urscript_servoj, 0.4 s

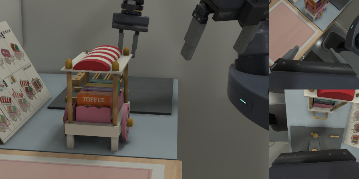R joints -7 28 -7 104 -13 43 -80, 477 -194 187, 11 14 -98, 99 -3 11, 30. L joints 37 2 -3 97 12 74 -107, 356 404 315, 22 -41 -89, -88 -47 0, 110. Torso joints 565. Base. Camera 546 1111 444, -7 -96 -28, -100 7 2
servoj([-0.1180, 0.4832, -0.1210, 1.8138, -0.2309, 0.7487, -1.3930]) # right
rq_move(186) # right
servoj([0.6488, 0.0426, -0.0570, 1.6968, 0.2179, 1.2909, -1.8736]) # left
rq_move(0) # left
set_torso([0.565])
set_base([0.000, 0.000, 0.0000])

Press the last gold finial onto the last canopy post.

servoj([-0.0489, 0.6002, -0.0771, 1.7923, -0.3264, 0.7226, -1.6378]) # right
